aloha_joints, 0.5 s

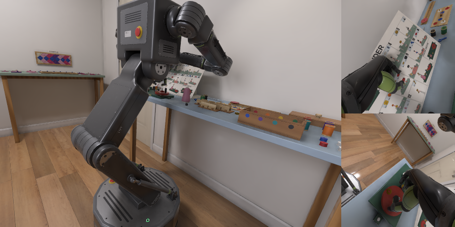R joints 63 7 -88 113 63 -61 -3, 245 150 877, 5 2 -100, -26 96 1, 24, tips 16 20 107, 16 74 108, 6 44 74, -10 40 66, -21 39 60. L joints 55 63 -44 109 81 -71 -2, 484 263 995, 1 0 -100, -77 64 -1, 13, tips 15 -27 124, 15 -67 125, 6 -44 74, -10 -41 66, -21 -40 60. Torso joints 423. Base. Camera -481 -636 1005, 71 64 -28, 69 -72 9
[0.968, 1.100, -0.772, 1.896, 1.408, -1.232, -0.036, 0.13, 0.015, -0.027, 0.124, 0.015, -0.067, 0.125, 0.006, -0.044, 0.074, -0.010, -0.041, 0.066, -0.021, -0.040, 0.060, 1.099, 0.128, -1.536, 1.967, 1.102, -1.066, -0.057, 0.25, 0.016, 0.020, 0.107, 0.016, 0.074, 0.108, 0.006, 0.044, 0.074, -0.010, 0.040, 0.066, -0.021, 0.039, 0.060, 0.423, 0.000, 0.000, 0.000]

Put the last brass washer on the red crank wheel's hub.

[0.968, 1.099, -0.773, 1.895, 1.408, -1.232, -0.036, 0.13, 0.015, -0.027, 0.124, 0.015, -0.067, 0.125, 0.006, -0.044, 0.074, -0.010, -0.041, 0.066, -0.021, -0.039, 0.059, 1.018, 0.134, -1.596, 2.004, 0.842, -1.076, 0.134, 0.18, 0.016, 0.024, 0.106, 0.016, 0.069, 0.107, 0.006, 0.044, 0.075, -0.010, 0.040, 0.066, -0.020, 0.039, 0.060, 0.423, 0.000, 0.000, 0.000]
